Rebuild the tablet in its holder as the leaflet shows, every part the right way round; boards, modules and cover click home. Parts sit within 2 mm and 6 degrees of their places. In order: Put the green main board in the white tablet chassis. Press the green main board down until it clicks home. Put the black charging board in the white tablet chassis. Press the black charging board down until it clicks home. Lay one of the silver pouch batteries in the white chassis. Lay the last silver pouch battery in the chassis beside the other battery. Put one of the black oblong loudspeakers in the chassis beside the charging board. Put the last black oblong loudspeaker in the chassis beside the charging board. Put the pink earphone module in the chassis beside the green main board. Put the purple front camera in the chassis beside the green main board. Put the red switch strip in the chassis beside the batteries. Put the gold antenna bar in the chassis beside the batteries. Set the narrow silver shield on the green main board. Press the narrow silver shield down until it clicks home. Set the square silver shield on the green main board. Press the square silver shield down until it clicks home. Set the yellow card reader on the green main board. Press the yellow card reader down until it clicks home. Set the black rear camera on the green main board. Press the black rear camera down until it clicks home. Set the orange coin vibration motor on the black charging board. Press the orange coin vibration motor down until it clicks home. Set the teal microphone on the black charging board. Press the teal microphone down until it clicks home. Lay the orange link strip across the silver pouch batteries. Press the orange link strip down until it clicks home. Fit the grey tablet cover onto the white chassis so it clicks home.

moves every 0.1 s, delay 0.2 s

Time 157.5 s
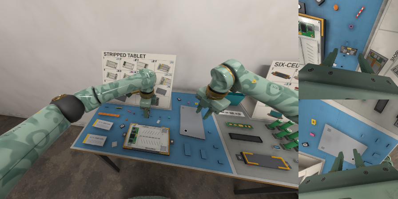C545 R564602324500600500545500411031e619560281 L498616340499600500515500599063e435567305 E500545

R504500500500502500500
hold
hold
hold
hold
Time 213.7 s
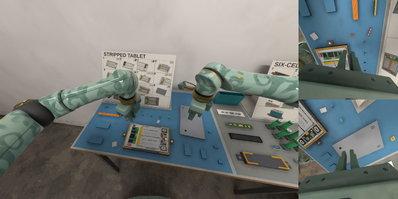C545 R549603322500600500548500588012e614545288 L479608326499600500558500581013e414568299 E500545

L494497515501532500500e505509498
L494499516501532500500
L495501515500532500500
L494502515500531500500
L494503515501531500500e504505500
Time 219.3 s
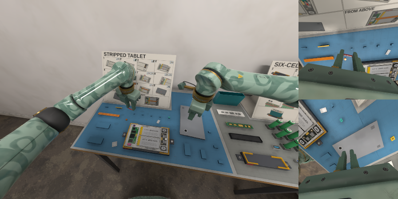C545 R549603322500600500548500588012e614545288 L477609341500600501589501454027e421575299 E500545

L526499471499490500500
L525504471499490500500
L524510473499491500500
L521514477500491499500e512511498
L514514484500491499500e509513497
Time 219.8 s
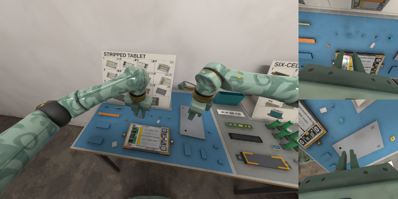C545 R549603322500600500548500588012e614545288 L492609325499600500596501473027e425571302 E500545

L507511490500492500500
L503508495500494500500
L502504498
L501501499500499500500
hold
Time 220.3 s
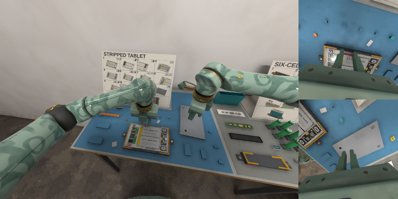C545 R549603322500600500548500588012e614545288 L496614320500600500599500485027e428575301 E500545

hold
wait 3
L499502500
L499503500
L500503499
L500502499
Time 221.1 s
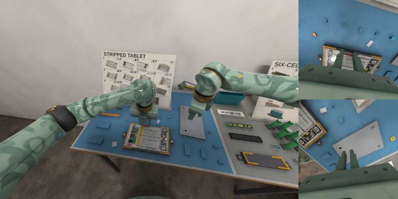C545 R549603322500600500548500588012e614545288 L496615320500600500599500485027e428575300 E500545

L500502499
L500502500
hold
L500500500
hold
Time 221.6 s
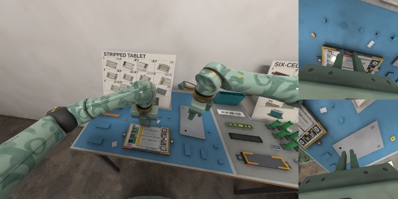C545 R549603322500600500548500588012e614545288 L496617320500600500599500485027e428576300 E500545

hold
L500500499501500500522
hold
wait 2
L500496500
L499491500
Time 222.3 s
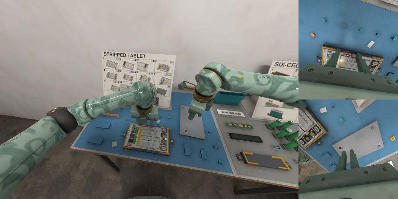C545 R549603322500600500548500588012e614545288 L496617320500600501599500485049e428577300 E500545

L494485503
L486480510
L475479518
L463483525
L456489530e474496494
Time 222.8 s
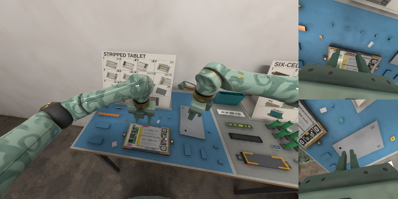C545 R549603322500600500548500588012e614545288 L490609324500600501599500485049e423570301 E500545

L454495532e477501492
L455502531e480505491
L455507531e484507491
L459511528e489510491
L466514523500500500500e494511492
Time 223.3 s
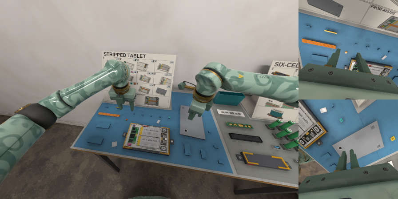C545 R549603322500600500548500588012e614545288 L469607339500600500599500485049e413570298 E500545

L477515516e498511494
L486513509e500510496
L493510504
L497505502
L500502501
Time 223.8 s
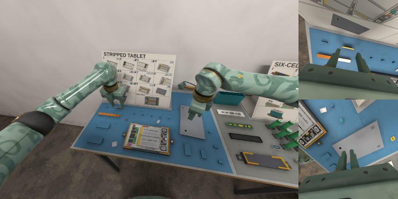C545 R549603322500600500548500588012e614545288 L455614348500600500599500485049e410576294 E500545

hold
hold
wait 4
L500502499
L500505499500500501500
L500506499
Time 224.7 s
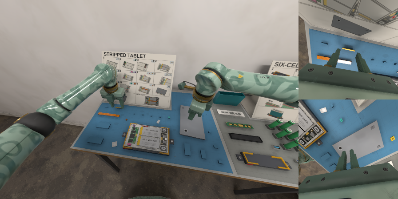C545 R549603322500600500548500588012e614545288 L455615349500600500599500485049e410577294 E500545

L500506499
L500505500501500500500
L500504500
hold
hold
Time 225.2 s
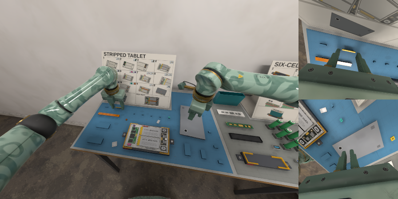C545 R549603322500600500548500588012e614545288 L455618349499600500599501485049e410578293 E500545

hold
L499500499500500500493
hold
hold
hold
hold
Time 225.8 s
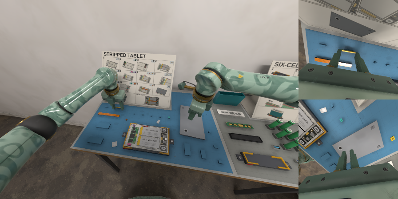C545 R549603322500600500548500588012e614545288 L455619349499600501599501485042e410579293 E500545

hold
L500499500500500500492
hold
hold
L500500499500500500504
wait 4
L500494500
L502487498
L508481490
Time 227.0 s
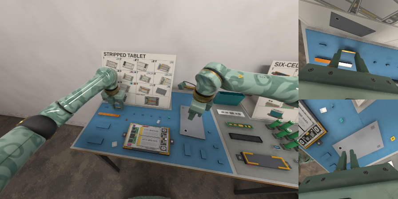C545 R549603322500600500548500588012e614545288 L455618349499600501599501485041e410578293 E500545

L515478481
L523480470
L531484461
L534488456
L535492455
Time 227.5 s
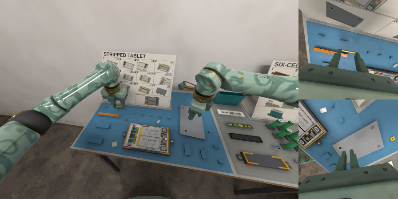C545 R549603322500600500548500588012e614545288 L463609339499600502599501485041e408572295 E500545

L536496455
L536498455e517497508
L536500454e521499509
L536503454e525500509
L535506455e528502509
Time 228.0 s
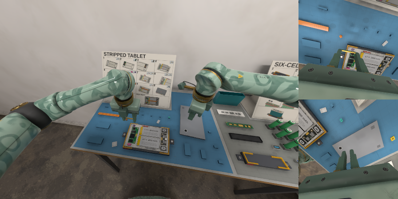C545 R549603322500600500548500588012e614545288 L479606318499600501599501485041e412568298 E500545

L534508457499500499500e531504507
L529511463e528507504
L523511471e524509501
L515511480
L509509487499500500500
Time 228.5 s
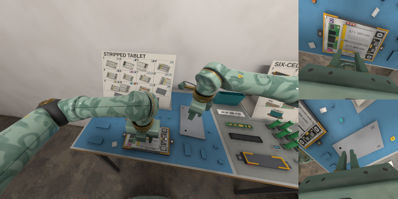C545 R549603322500600500548500588012e614545288 L498611295499600501599501485041e429571302 E500545

L505506494
L502503497
hold
hold
hold
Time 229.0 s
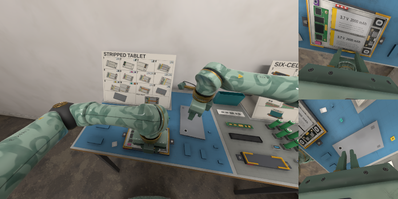C545 R549603322500600500548500588012e614545288 L502614290499600500599500485041e432573302 E500545

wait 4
L500502499501501500500
L500504499501502500500
L500504499
L500503499500501500500
L500502499
L500502500
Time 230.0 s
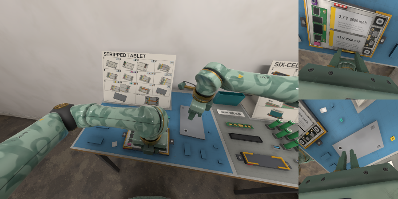C545 R549603322500600500548500588012e614545288 L502616290499600501599501483041e432574301 E500545

hold
hold
hold
R500499500500500500517 L500500500500500500510
L500500500500500500503
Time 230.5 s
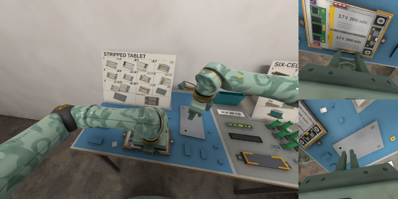C545 R549603322500600500548500588012e614545288 L502617290499600500599501483041e432575301 E500545

hold
R500500499
L500497499
L499491499
R497499500 L496483501501499500500
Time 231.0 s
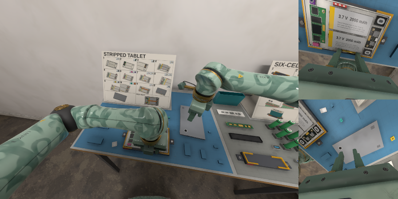C545 R549603322500600500548500588029e614545288 L502616290499600500599501483044e432575301 E500545

R491497501 L490474505500496500500
R482495502 L479470510500495500500
R472493504 L466471516500494500500e466477500
R464492505 L457477520500494500500
R461493505 L453484523499494500500
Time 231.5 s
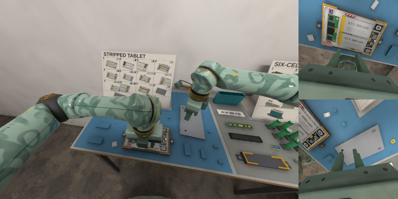C545 R542601323500600500548500588029e609545293 L493604294500600501599500490044e423563304 E500545

R461498505 L451490524499494500500
R461503505 L450495524500494501500
R463511505 L449499524500494501500e458503474
R467519505 L449501524500494501500
R474526504 L450503524500494500500
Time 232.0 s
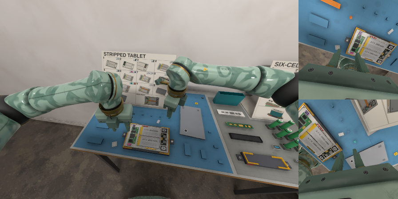C545 R522602326500600500548500588029e591545303 L467599307500600500600500501044e398560293 E500545

R482530502 L450504524500495500500
R488528501 L451505524500495501500
R494521501 L453505522500494501500
R498513500 L458505520500494501500
R499506500 L467503516501494501500
